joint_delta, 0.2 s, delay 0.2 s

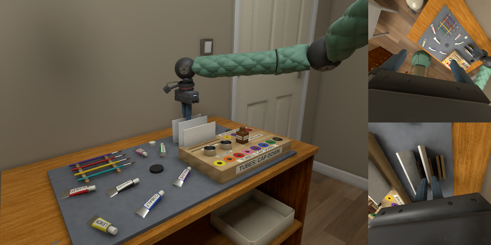R joints 32 56 -38 87 62 -87 -45, 760 -560 109, 0 0 -100, 89 -45 0, 13. L joints 106 20 -90 82 -76 97 -117, 841 -37 624, 0 0 -100, 0 -100 0, 110. Torso joints 873. Camera 327 302 403, 44 -84 -31, -89 -45 -3

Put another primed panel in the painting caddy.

R498497499495497506498500
